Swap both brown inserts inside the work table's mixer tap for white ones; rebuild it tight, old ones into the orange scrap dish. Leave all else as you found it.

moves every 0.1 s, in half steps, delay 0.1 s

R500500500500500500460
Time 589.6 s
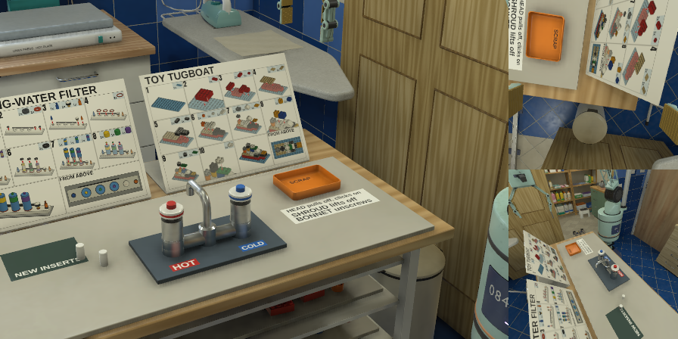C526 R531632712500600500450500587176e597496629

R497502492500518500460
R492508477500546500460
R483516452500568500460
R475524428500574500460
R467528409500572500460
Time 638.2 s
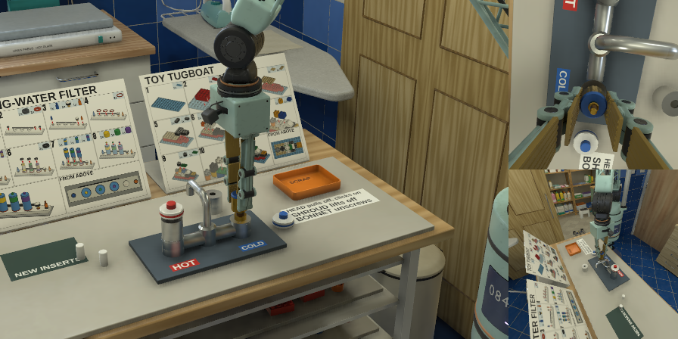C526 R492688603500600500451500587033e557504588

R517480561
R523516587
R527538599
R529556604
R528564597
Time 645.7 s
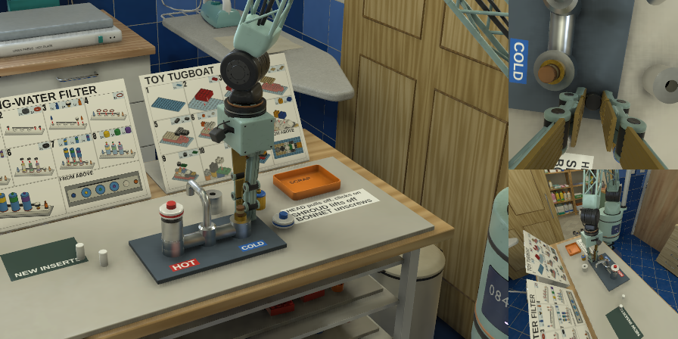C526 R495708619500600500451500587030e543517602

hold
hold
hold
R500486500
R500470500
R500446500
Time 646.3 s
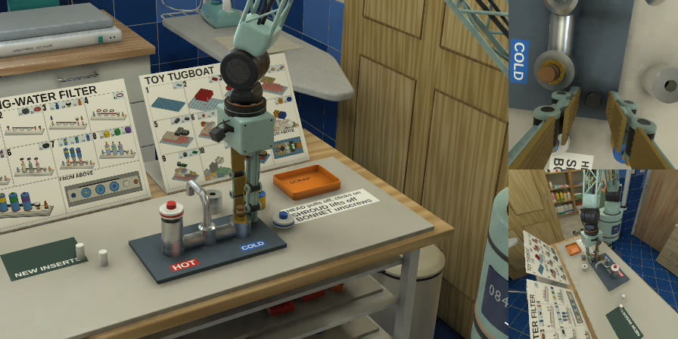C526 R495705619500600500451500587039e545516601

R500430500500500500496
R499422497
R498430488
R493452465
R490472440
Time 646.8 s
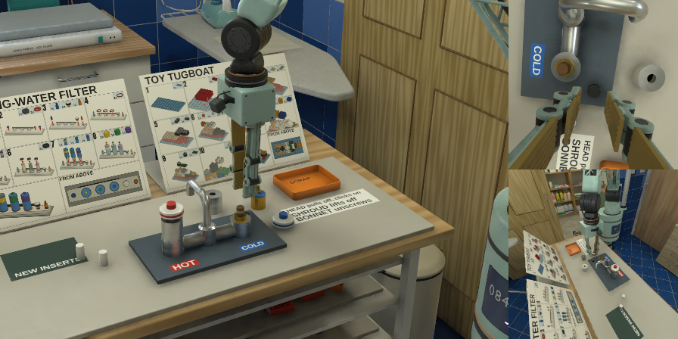C526 R494688616499600500451500587035e556505595

R488496428
R490514434
R493530458
R497540481
R499536497
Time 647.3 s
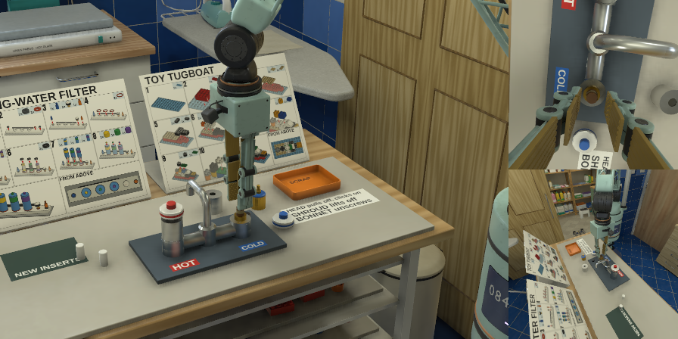C526 R492692603500600501451499587035e552507588

R500524500
R502510501
R502504501
hold
R500500500500500500465
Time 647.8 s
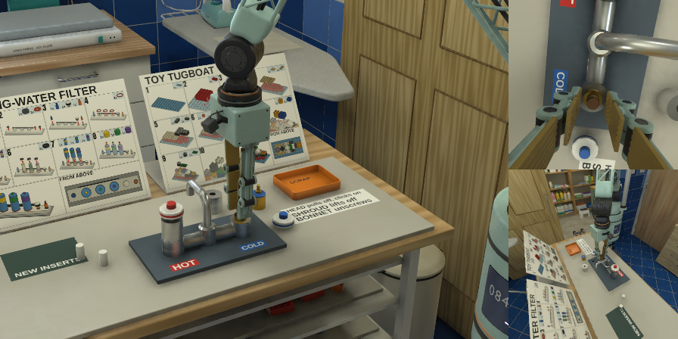C526 R492696603500600500451500587035e550509589

hold
hold
hold
hold
hold
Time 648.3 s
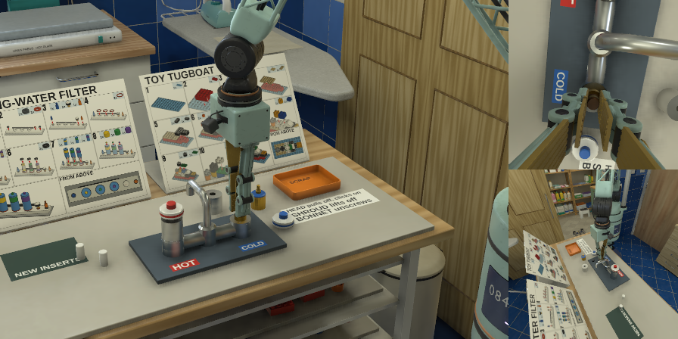C526 R492696603500600500451500587015e550509589

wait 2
R500490500
R500480500
R500468500
R501458503
R509452514
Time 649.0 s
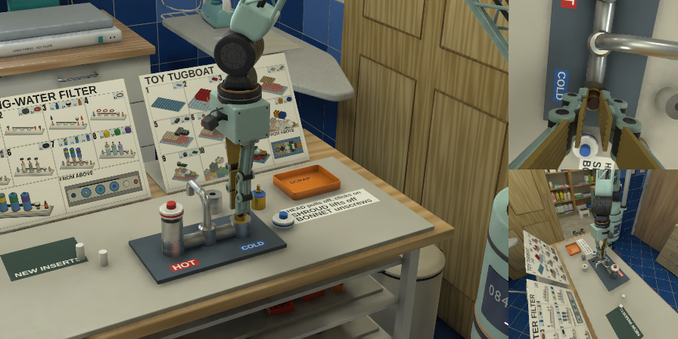C526 R492692603500600500451500587015e552507588

R520444530
R538468556
R553504577
R562524592
R564522593
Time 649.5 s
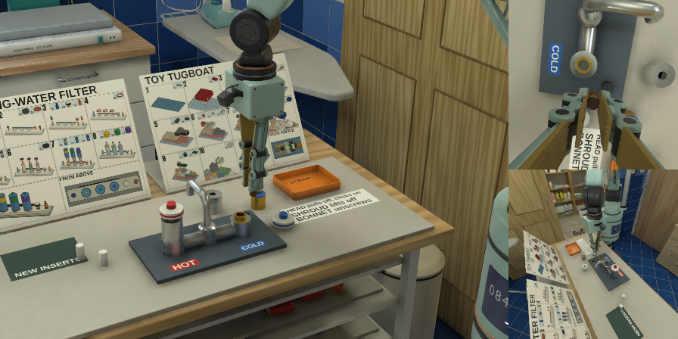C526 R502687618499600499451501587015e562502597

R566514593
R565516595
R565516595
R566516593
R566518593
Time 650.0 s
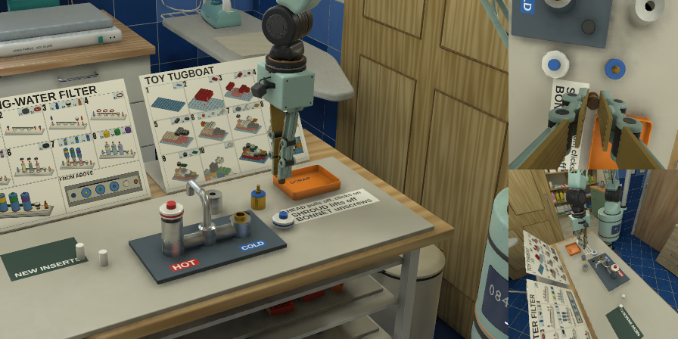C526 R519691642499600499451501587015e569503613

R566518593
R562520592
R558524586
R549532571
R535540553
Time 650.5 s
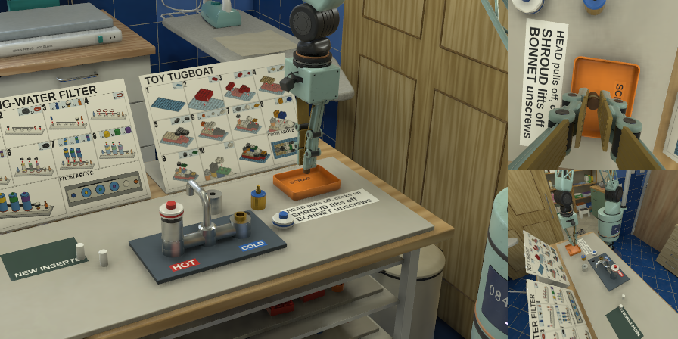C526 R534696663499600498451501587015e575506630

R519544527
R507544509
R500536500
R498526499
hold
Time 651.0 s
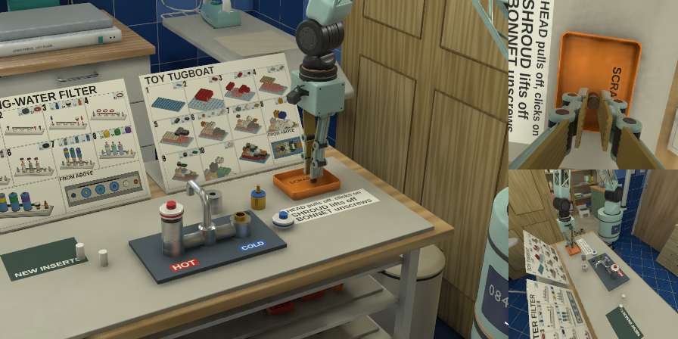C526 R536706667500600500451500587015e570513636

hold
hold
R500502500500500500521
hold
hold
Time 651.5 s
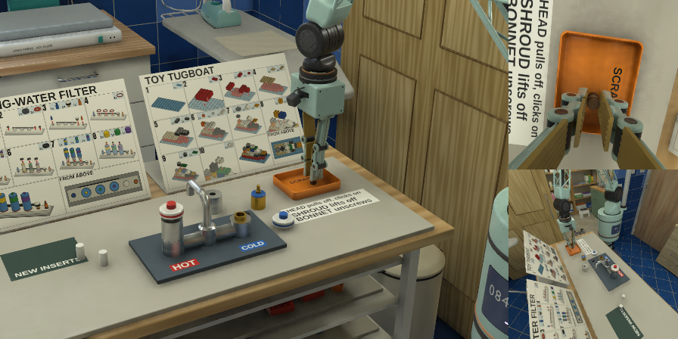C526 R536706667500600500451500587030e570513636

hold
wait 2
R500486500
R498468499500500500508
R495438496
R489418489
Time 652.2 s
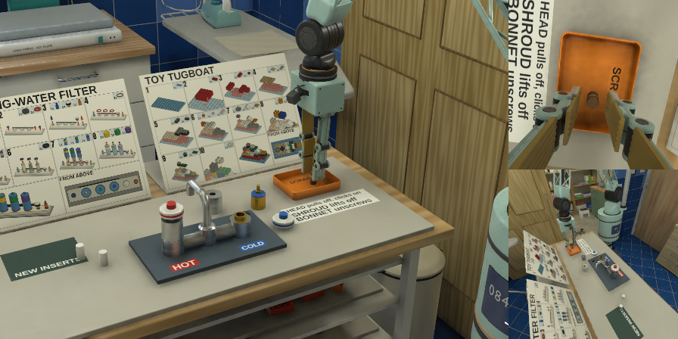C526 R536704667500600500451500587036e572511635

R469410475
R449418460498500499500
R428440443
R419460433
R412478428
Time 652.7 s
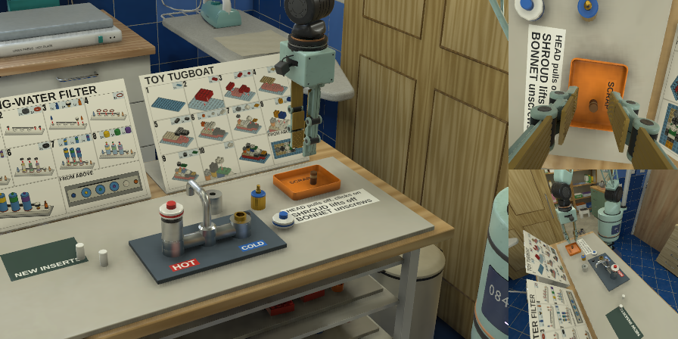C526 R525683658500600501451499587044e576500617

R411486427
R409488427
R409488427
R411488426
R409488425
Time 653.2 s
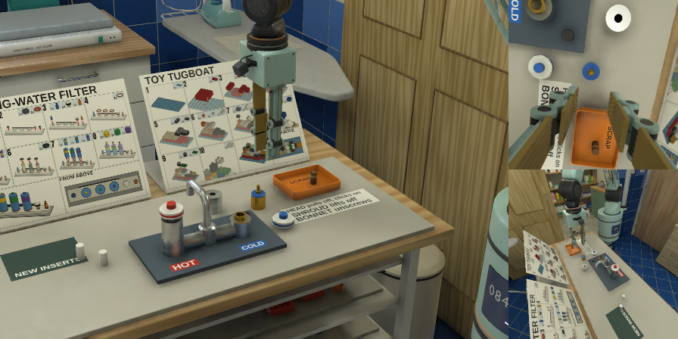C526 R502678639501600501451500587044e566502605

R409490427
R409488427
R409488425
R409488425
R409490427
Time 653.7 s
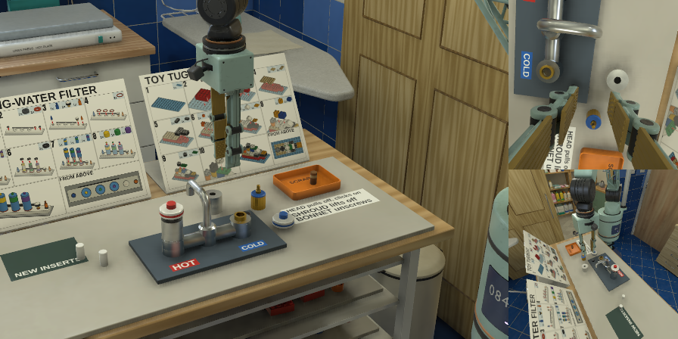C526 R480675621501600501451500587044e555506594

R411488427
R409490425
R409488427
R409488427
R411488427
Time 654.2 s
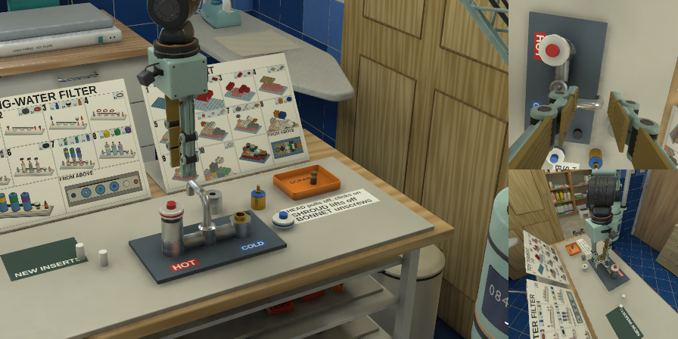C526 R459672604501600501451500587044e547511586

R411488426
R411492427
R411500427
R414516431
R425546440
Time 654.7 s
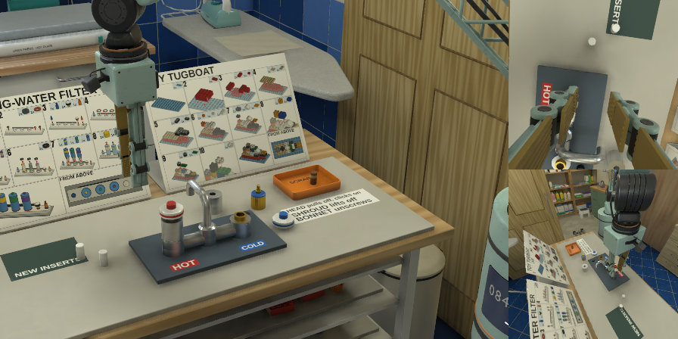C526 R434669584502600501451500587044e531524574

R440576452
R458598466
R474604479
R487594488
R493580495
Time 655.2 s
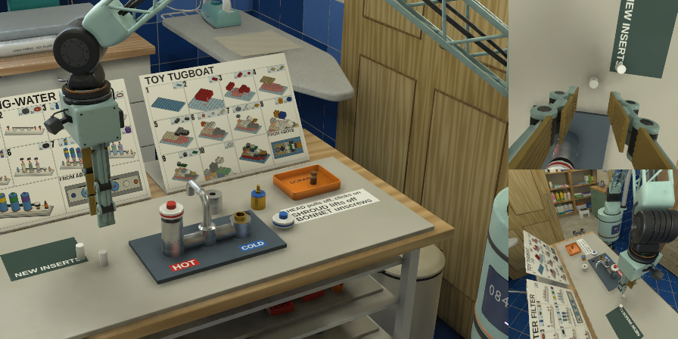C526 R422689574502600500451501587044e518540570

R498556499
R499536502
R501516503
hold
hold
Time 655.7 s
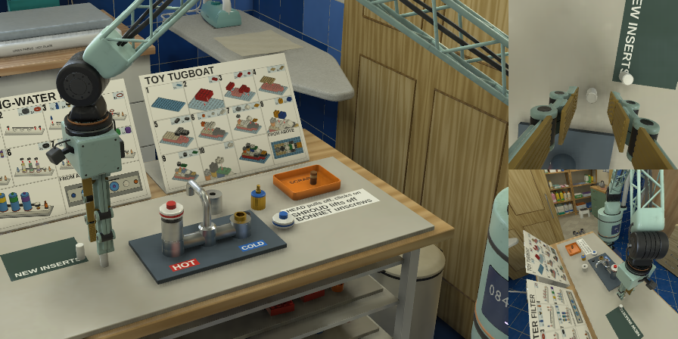C526 R422700574500600500451500587044e515543570

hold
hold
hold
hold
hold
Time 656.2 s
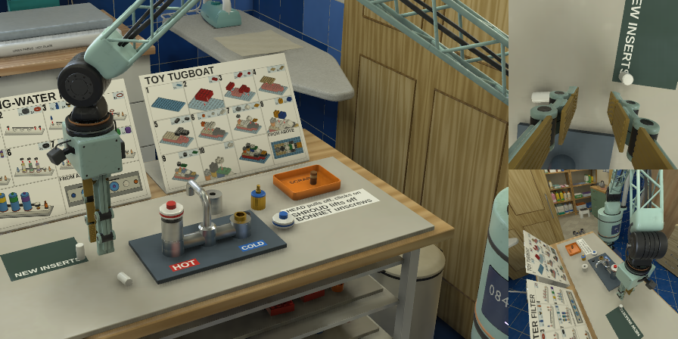C526 R422700574500600500451500587044e515543570

hold
R506502491503512510492
R512504486504522521500
R516502481506528528500
R515500484506528528500
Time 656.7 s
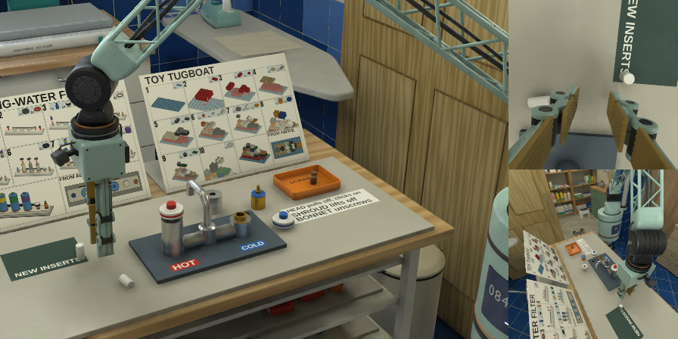C526 R423701572491600502460495592036e520537568

R515504484505528526500
R516502483504528523500
R512502486504524521500
R509500488504518517500
R508502490504516512500
